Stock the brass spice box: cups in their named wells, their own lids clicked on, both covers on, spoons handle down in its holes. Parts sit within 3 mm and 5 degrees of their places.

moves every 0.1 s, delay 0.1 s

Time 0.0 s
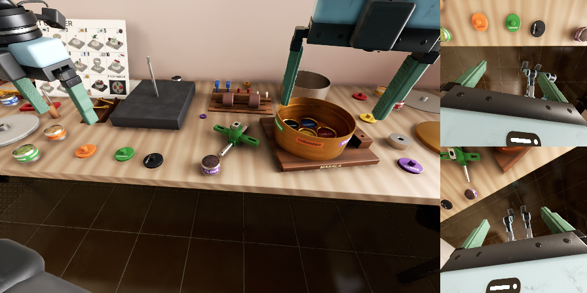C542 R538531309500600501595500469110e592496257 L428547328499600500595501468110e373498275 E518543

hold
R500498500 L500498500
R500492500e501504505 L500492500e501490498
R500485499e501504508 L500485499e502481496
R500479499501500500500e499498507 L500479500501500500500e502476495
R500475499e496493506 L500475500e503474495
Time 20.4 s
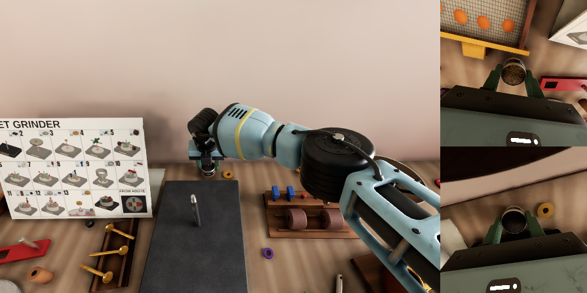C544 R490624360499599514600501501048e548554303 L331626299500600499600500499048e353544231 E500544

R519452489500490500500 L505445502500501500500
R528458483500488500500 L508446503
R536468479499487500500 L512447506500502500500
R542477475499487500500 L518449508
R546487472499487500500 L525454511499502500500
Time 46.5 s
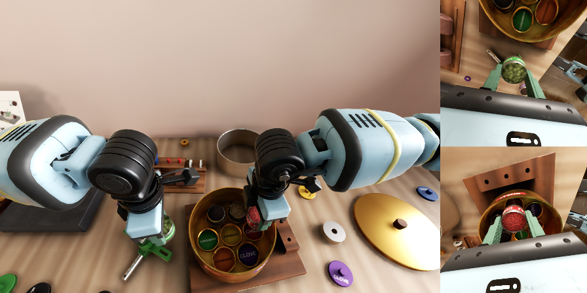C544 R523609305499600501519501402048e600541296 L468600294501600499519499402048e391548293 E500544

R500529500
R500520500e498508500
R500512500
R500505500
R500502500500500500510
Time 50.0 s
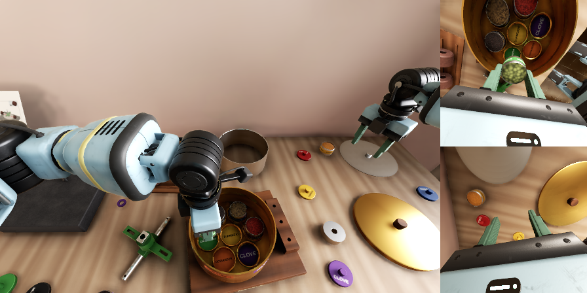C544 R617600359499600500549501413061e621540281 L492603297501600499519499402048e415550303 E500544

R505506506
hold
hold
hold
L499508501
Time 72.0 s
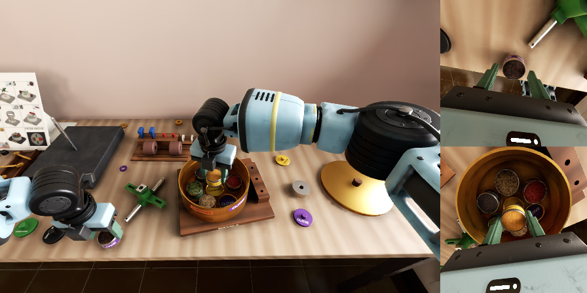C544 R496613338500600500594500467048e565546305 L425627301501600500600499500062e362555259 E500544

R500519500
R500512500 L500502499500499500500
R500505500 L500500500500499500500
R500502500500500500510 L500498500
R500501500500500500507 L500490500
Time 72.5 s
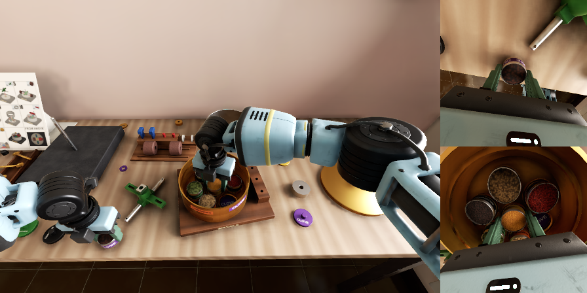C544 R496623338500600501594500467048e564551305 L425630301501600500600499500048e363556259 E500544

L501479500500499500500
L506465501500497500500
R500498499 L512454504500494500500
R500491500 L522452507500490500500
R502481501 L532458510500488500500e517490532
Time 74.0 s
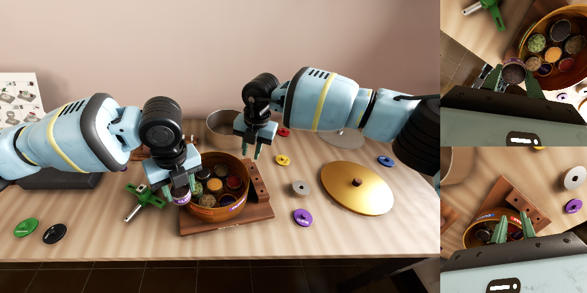C544 R526603355500600501590501456028e583540302 L478600317501600499586500551048e404551299 E500544

R545503525500506499500 L552502516501489500500e551497514
R545506525500506499500 L548504514500492500500e547499509
R543512525501507500500 L535506511500495499500
R540520523501507500500 L521507507
R532530518500506500500 L509505503
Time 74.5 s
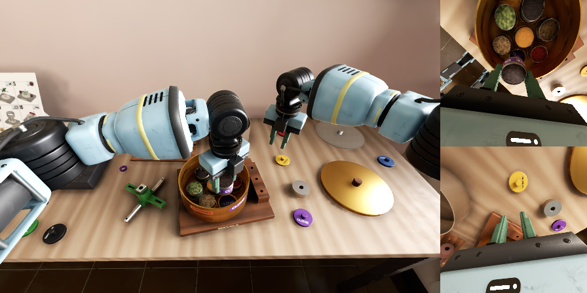C544 R551606369500600500583501445028e588543301 L504602324500600499576500565048e430551306 E500544

R522535513500504499500 L502502501
R511531507501502499500
R504521502501501500500
R501510501
R500504500
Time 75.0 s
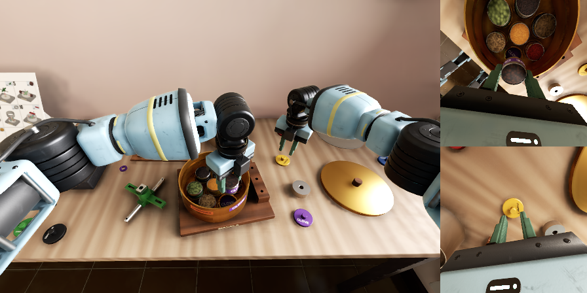C544 R562621375500600501579501439028e584552301 L507603325501600499576500565048e432552306 E500544

hold
hold
hold
R499504501 L500508500
R498510501 L500517501
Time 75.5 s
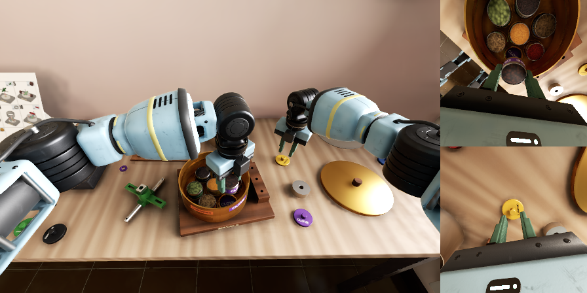C544 R562622375500600501579501439028e584553302 L507604325501600499576500565048e432553306 E500544

R497517500 L499530501500500501500
R499519500 L499538500
R499516500499501499500 L500537500
R500510501500501499479 L500529500
R500505500500500500500 L500519500
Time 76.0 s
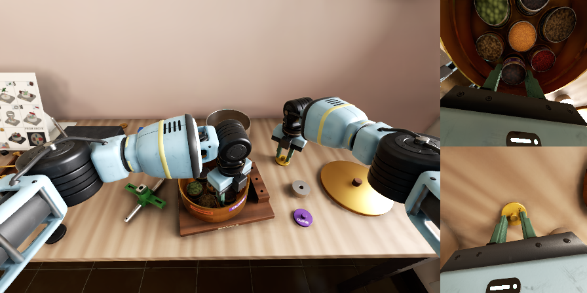C544 R561630375500600500579500438026e579557302 L506622325500600499576500565048e433562304 E500544

L500512500e500503500
L500506500e500499500
R500499500 L500502500500500500510
R500495500 L499500500500500500507
R499489499500499500500
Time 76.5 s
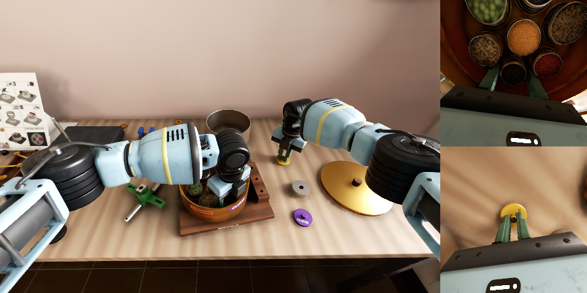C544 R561631375500600500579500438014e579557302 L506625325500600500576500565058e433563304 E500544

R498474499500498500500
R495463497500496500500 L501498500
R488456494500493500500 L500490500
R480456489500490500500 L498480500
R472461484499488500500 L489468499
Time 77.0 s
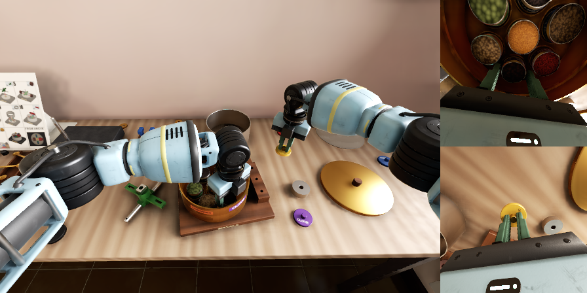C544 R557613373500600501584500445014e585549302 L506622325500600500576500565055e433562304 E500544

R465469480499488500500 L478461498500500500472
R459479477500488500500e499484501 L464467497500501500500
R456487475500487500500 L453477496500502500500e455486494
R455494474499487500500 L447487495499503500500e450490489
R454497474499488501500 L446492495499505500500e450493484
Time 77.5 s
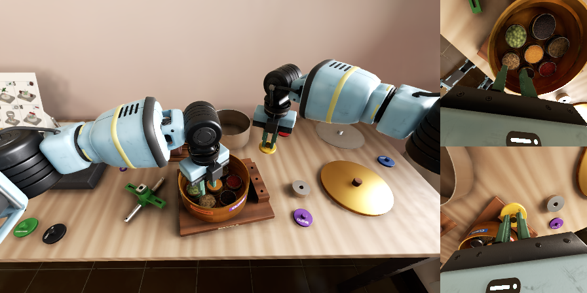C544 R534600360501600501595500469014e585538302 L486605324501600500578500563027e412553302 E500544

R455500474499488501500 L445497495500506501500
R455500475500487500500 L445498495500507501500
R455501474500487500500 L445501495499507500500
R454501474500488500500 L445500495499507500500
R456503475500490500500 L445500495500507500500
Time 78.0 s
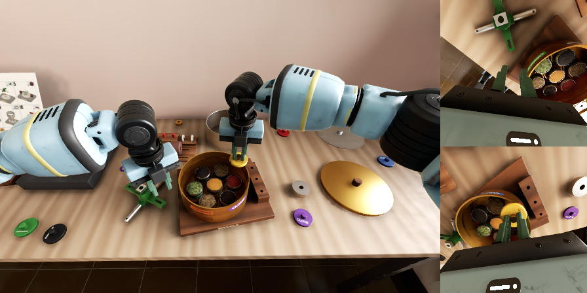C544 R509601346500600501600500492014e574539304 L456605321500600500585500553027e386552289 E500544

R460505477500492500500 L445500495500507500500e461492466
R471506483 L445500495500507501500
R482506490499498501500 L446499496500507501500
R492504496 L446500495500507500500
L445500495500507500500
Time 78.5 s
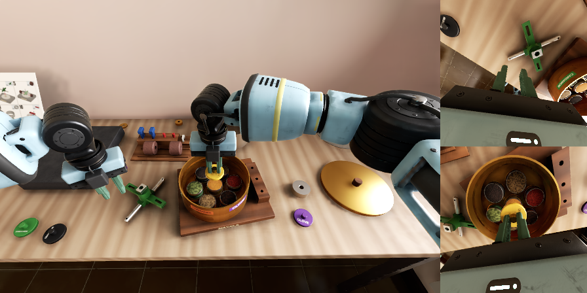C544 R495603338500600500600500500014e565540305 L426604319500600500591500541027e367549269 E500544

L445500495500507501500
L445500495500507501500
L445500495499508500500
L445500496499508500500
L445500496500507500500
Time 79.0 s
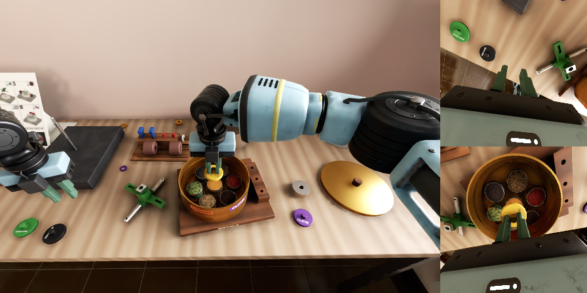C544 R495603338500600500600500500014e565540305 L396604317500600500596500528027e358546250 E500544

L445500495500507501500
L445499495500507501500
L445499495500507500500
L445500495500507500500
L445501495500507501500
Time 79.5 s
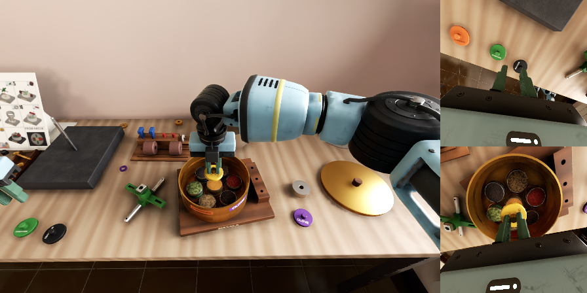C544 R495603338500600500600500500014e565540305 L365604314500600499599500515027e354544239 E500544

L445501495500508501500
L446504495500508500500
L447510495501506500500
L450518496501505501500
L460530497500505501500
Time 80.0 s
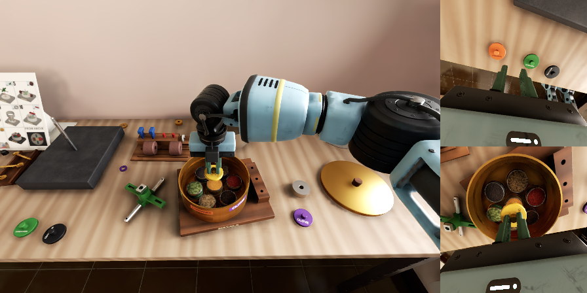C544 R495603338500600500600500500014e565540305 L336608312500600500600500503027e354544237 E500544

L471537498e502506514
L484533499
L494522500500501501500
L499513499
hold
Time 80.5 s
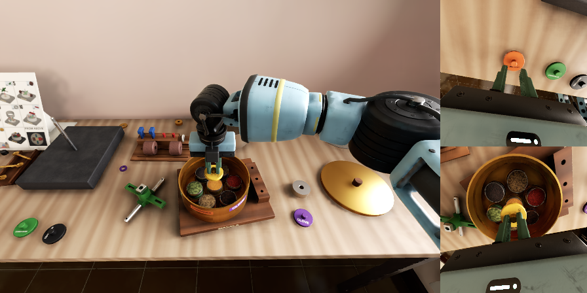C544 R495603338500600500600500500014e565540305 L328622311499600499600501499027e355547242 E500544

hold
hold
R500507500501500500500
R501516499
R502525499
R501528500
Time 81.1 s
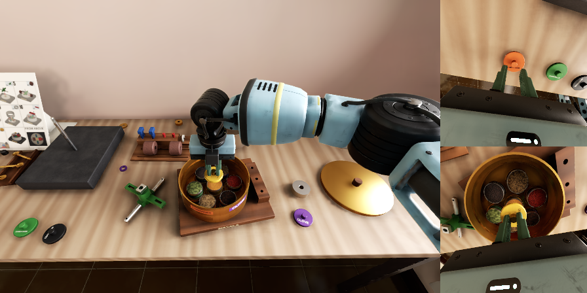C544 R496608338500600501600500500014e565543305 L328622311499600499600501499027e355547242 E500544

R500525500
R500518500
R500513500
R500511500
R501514500
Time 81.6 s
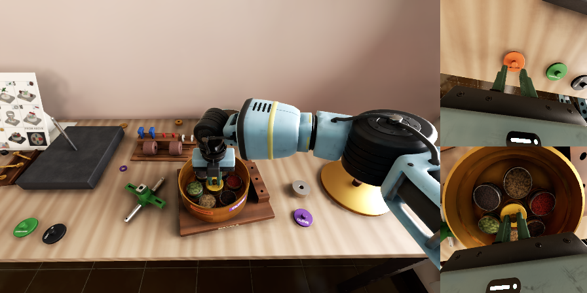C544 R496617338500600501600500500014e564548305 L328622311499600499600501499027e355547242 E500544

R501517500
R501517500 L500501502
hold
hold
R501508500500501499500
R501501500500501499513
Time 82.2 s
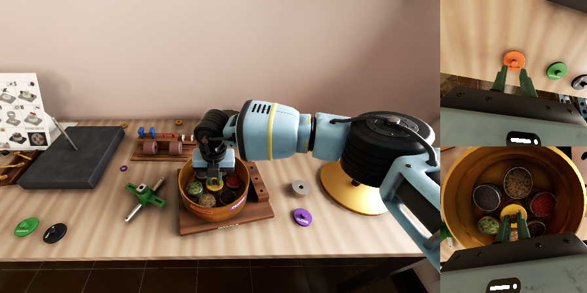C543 R495618339499600501600501500014e564549306 L328623311499600499600501499027e355547243 E500544

R501500500
R500500500500500500500
hold
R499498500
R500490500
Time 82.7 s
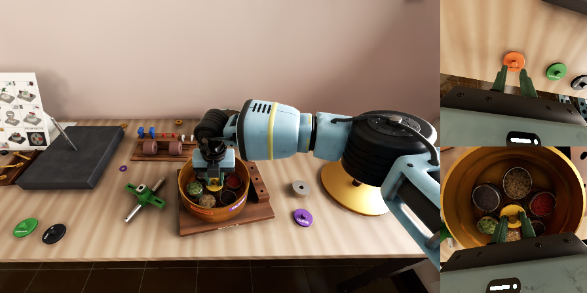C544 R496618338500600501600500499027e564548305 L328622311499600499600501499027e355547242 E500544

R502480499
R513473496
R526472492e529479498
R539478488
R547487485
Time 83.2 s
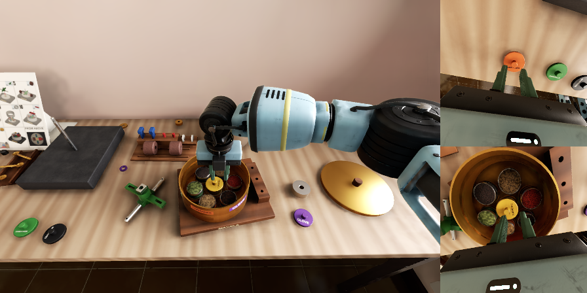C544 R503606335500600502600500499027e577540304 L328623311499600499600501499027e356547242 E500544

R550494484
R551496484
R551499484
R552501484
R552502484e546497474
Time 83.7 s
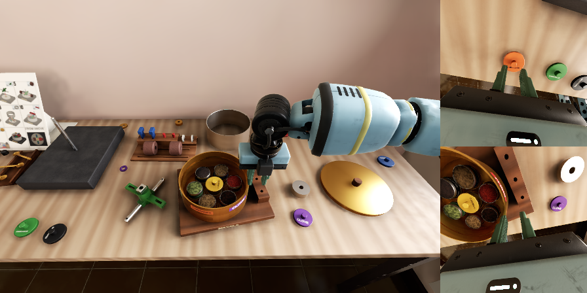C544 R531603327500600502600500499027e604538294 L328623311499600499600501499027e355547242 E500544

R551505484
R548511484
R546519485
R538530489
R527536492
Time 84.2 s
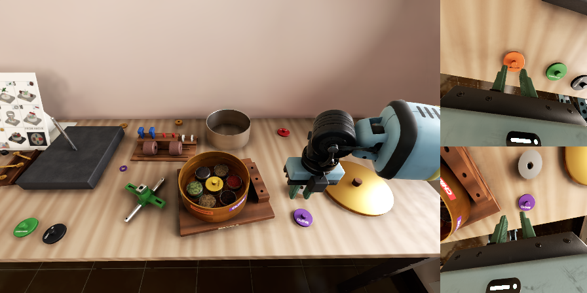C544 R557609318500600501600500499027e624541278 L328622311499600499600501499027e355547242 E500544

R514532495
R505522499
R501512500e498501502
hold
hold
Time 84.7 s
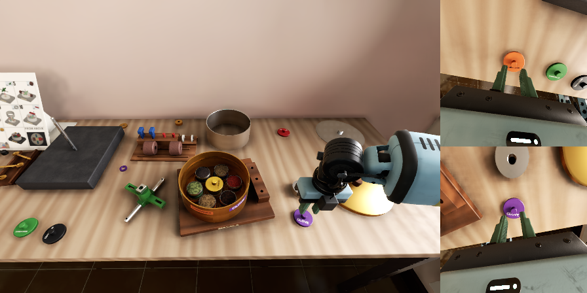C544 R563622316500600501600500499027e625545276 L328622311499600499600501499027e355547242 E500544

hold
hold
R500505501
R500511501
R501517501
R500519501
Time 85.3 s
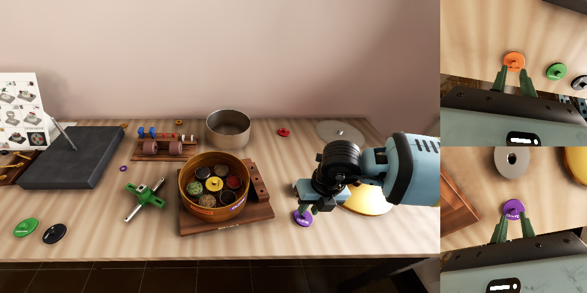C544 R562624317500600501600500499027e625546277 L328622311499600499600501499027e355547242 E500544

R500516500
R500510500500500500480
R500505500
hold
hold
